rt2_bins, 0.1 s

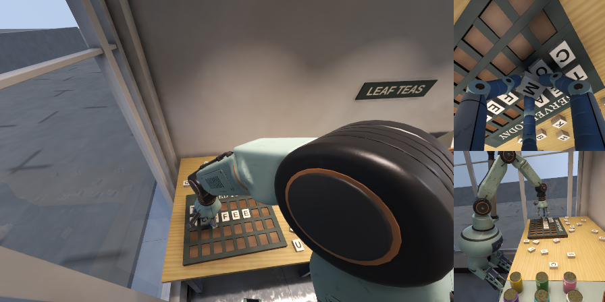R 329 322 73, 4 4 -100, 82 57 5, 31, tips 0 -22 146, 21 12 146, -20 12 146. Base. Camera 63 220 671, 74 9 -66, 12 -99 0

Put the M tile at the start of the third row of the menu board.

0 115 139 126 129 129 110 227 128 128 128 128 128 128 128 128 128 128 128 128
